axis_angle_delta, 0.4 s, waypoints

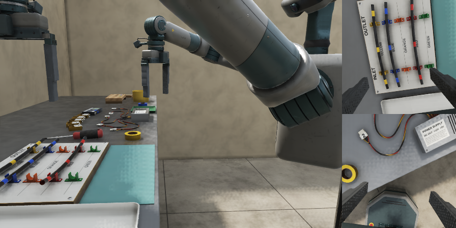R 602 13 148, 0 0 -100, 0 -100 0, 128. L 588 555 195, 0 0 -100, -83 -56 0, 128. Camera 40 837 263, 50 -84 -20, -86 -51 0

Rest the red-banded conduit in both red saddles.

done
